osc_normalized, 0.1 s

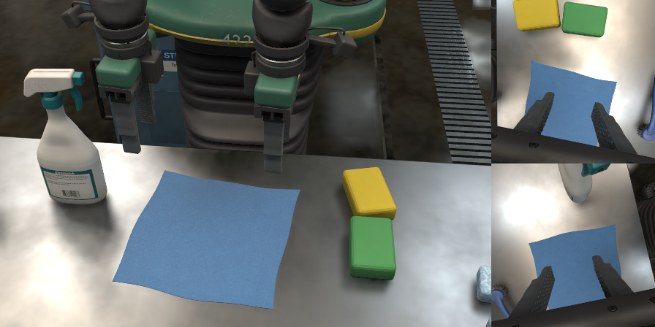R 519 -110 202, 0 0 -100, -99 10 0, 59. L 540 100 202, 0 0 -100, 99 -10 0, 58. Base. Camera 1203 131 786, -73 -9 -68, -11 99 -1

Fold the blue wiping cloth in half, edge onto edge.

[-0.003, 0.003, -0.082, 0.000, 0.000, 0.000, -0.07, -0.001, -0.002, -0.082, 0.000, 0.000, 0.000, -0.05, 0.000, 0.000, 0.000]
